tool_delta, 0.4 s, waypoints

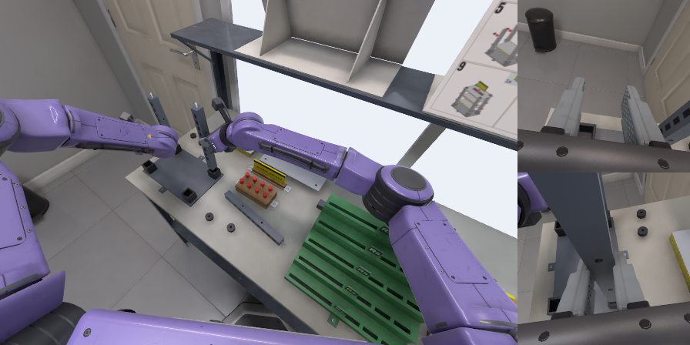R -165 447 490, -68 56 48, 58 0 81, 25. L -422 476 527, -74 41 53, 58 0 81, 43. Base. Head 6 52. Camera 649, 0 78 62, 100 0 0

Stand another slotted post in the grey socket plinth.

R482500513500500500475 L500500499501500499500 E498496
